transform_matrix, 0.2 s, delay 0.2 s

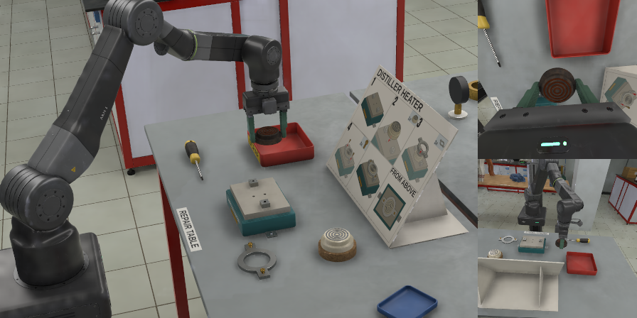R 644 262 117, 0 0 -100, 100 -3 0, 71. Base. Camera 162 -1527 1007, 19 87 -46, 96 -25 -7
matrix: 0.025 1.000 -0.002 0.644 1.000 -0.025 0.002 0.262 0.002 -0.002 -1.000 0.117; gripper: 0.071
base: 0.000 0.000 0.000

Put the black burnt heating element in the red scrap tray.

matrix: 0.032 0.999 -0.002 0.684 0.999 -0.032 0.002 0.352 0.002 -0.002 -1.000 0.115; gripper: 0.061
